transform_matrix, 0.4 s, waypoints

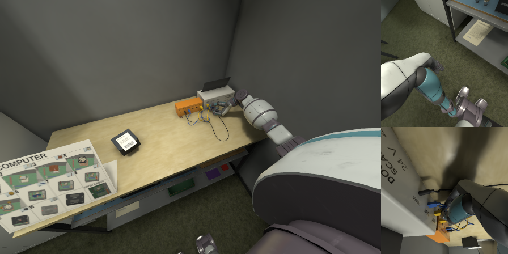R 729 -568 848, 79 60 -13, -24 10 -97, 0, tips 20 48 153, 24 70 155, 9 54 89. L 138 238 651, -18 -44 -88, -40 -79 47, 119, tips 21 14 152, 30 -130 154, 6 -130 154. Base. Head -31 49. Camera 149 -40 1496, 56 -33 -76, -51 -86 0
right matrix: 0.567 -0.236 0.789 0.729 -0.792 0.105 0.601 -0.568 -0.225 -0.966 -0.128 0.848; gripper: 0.000; thumb: 0.020 0.048 0.153; index: 0.024 0.070 0.155; middle: 0.009 0.054 0.089
left matrix: 0.901 -0.395 -0.179 0.138 -0.433 -0.787 -0.440 0.238 0.033 0.474 -0.880 0.651; gripper: 0.119; thumb: 0.021 0.014 0.152; index: 0.030 -0.130 0.154; middle: 0.006 -0.130 0.154
base: 0.000 0.000 0.000
head: -0.535 0.856

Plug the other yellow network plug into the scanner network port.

right matrix: 0.565 -0.239 0.790 0.731 -0.794 0.104 0.599 -0.566 -0.225 -0.966 -0.131 0.849; gripper: 0.014; thumb: 0.021 0.033 0.153; index: 0.022 0.081 0.155; middle: 0.009 0.054 0.092
left matrix: 0.901 -0.396 -0.178 0.138 -0.433 -0.787 -0.441 0.238 0.034 0.474 -0.880 0.651; thumb: 0.021 0.013 0.152
base: 0.000 0.000 0.001
